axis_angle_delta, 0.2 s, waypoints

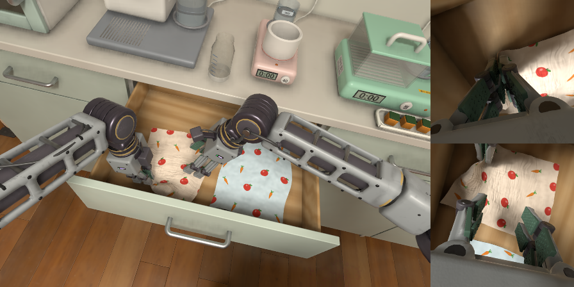R 522 335 760, 1 43 -90, 100 0 1, 60. L 463 466 709, 0 -17 -99, 100 -1 1, 3. Camera 188 304 1354, 55 -1 -83, 18 -98 13

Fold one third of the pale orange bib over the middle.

right position: -2.7 -0.6 0.3; rotation: -0.99 0.13 0.00 3.0
left position: 0.0 0.0 -0.1; rotation: 0.34 0.94 -0.10 0.2; gripper: 0.6
